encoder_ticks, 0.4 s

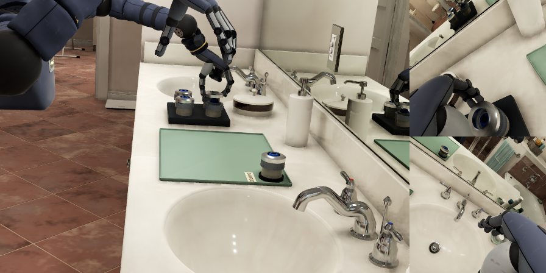R joints 85 88 -39 119 -92 102 -141, 391 -419 335, 0 0 -100, 98 -20 0, 96, tips 15 -12 123, 21 106 124, 4 106 125, -13 107 122, -28 104 102. L joints 98 60 -104 102 62 -58 56, 602 304 100, 0 0 -100, -100 -6 0, 52, tips 15 -11 124, 24 -77 125, 6 -78 125, -10 -42 57, -22 -41 52. Torso joints 711. Base. Camera 202 -1426 497, 21 93 -29, 98 -19 8
3011,3049,1606,3406,997,3213,444,96,15,-12,123,21,106,124,4,106,125,-13,107,122,-28,104,102,3161,2728,866,3204,2757,1390,2680,52,15,-11,124,24,-77,125,6,-78,125,-10,-42,57,-22,-41,52,711,0,0,2048

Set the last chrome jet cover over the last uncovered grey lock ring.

3011,3048,1607,3406,996,3214,445,96,15,-12,123,21,106,124,4,106,125,-13,107,122,-28,104,102,3159,2730,867,3198,2760,1392,2674,37,16,-18,124,24,-74,125,6,-74,124,-10,-42,57,-21,-41,53,711,0,0,2048
